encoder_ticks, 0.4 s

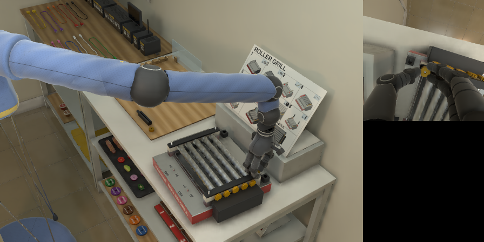R joints 88 60 -109 50 -74 12 -100, 772 -843 1017, -3 0 -100, -100 -4 3, 12, tips 0 -17 176, 15 17 177, -15 18 178. Torso joints 914. Base. Camera -150 -1535 2160, 48 61 -63, 78 -62 0
3048,2726,806,2618,1204,2186,911,12,0,-17,176,15,17,177,-15,18,178,914,0,0,2048

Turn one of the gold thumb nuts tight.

3007,2734,893,2601,1179,2156,1425,0,0,-1,169,15,4,172,-15,4,173,915,0,0,2048
